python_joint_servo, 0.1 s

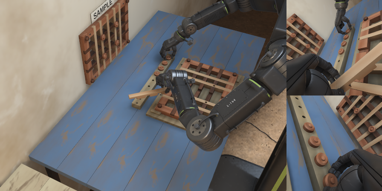R joints 63 41 -96 70 78 -24 -1, 592 -205 38, 0 0 -100, 82 57 0, 24, tips 13 20 105, 20 56 105, 5 57 105, -8 34 51, -17 33 47. L joints 35 44 -60 109 40 -47 14, 483 94 107, 10 -6 -99, -70 70 -12, 13, tips 13 -24 105, 20 -49 105, 6 -50 105, -9 -37 47, -18 -35 42. Torso joints 840. Base. Camera 119 1073 1102, 31 -64 -71, -89 -45 1
right.servo_j([1.099, 0.709, -1.680, 1.227, 1.363, -0.418, -0.016])
right.gripper.move(0.024)
right.move_thumb(0.013, 0.020, 0.105)
right.move_index(0.020, 0.056, 0.105)
right.move_middle(0.005, 0.057, 0.105)
right.move_ring(-0.008, 0.034, 0.051)
right.move_little(-0.017, 0.033, 0.047)
left.servo_j([0.604, 0.772, -1.048, 1.908, 0.699, -0.821, 0.242])
left.gripper.move(0.013)
left.move_thumb(0.013, -0.024, 0.105)
left.move_index(0.020, -0.049, 0.105)
left.move_middle(0.006, -0.050, 0.105)
left.move_ring(-0.009, -0.037, 0.047)
left.move_little(-0.018, -0.035, 0.042)
torso.move(0.840)
base.move(0.000, 0.000, 0.000)

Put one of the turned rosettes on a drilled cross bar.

right.servo_j([1.098, 0.709, -1.680, 1.226, 1.364, -0.417, -0.017])
right.gripper.move(0.009)
right.move_thumb(0.014, 0.029, 0.102)
right.move_index(0.019, 0.051, 0.104)
right.move_middle(0.005, 0.052, 0.103)
right.move_ring(-0.008, 0.034, 0.050)
right.move_little(-0.017, 0.033, 0.045)
left.servo_j([0.606, 0.772, -1.051, 1.912, 0.704, -0.821, 0.236])
left.gripper.move(0.000)
left.move_thumb(0.014, -0.042, 0.099)
left.move_index(0.018, -0.039, 0.102)
left.move_middle(0.005, -0.042, 0.101)
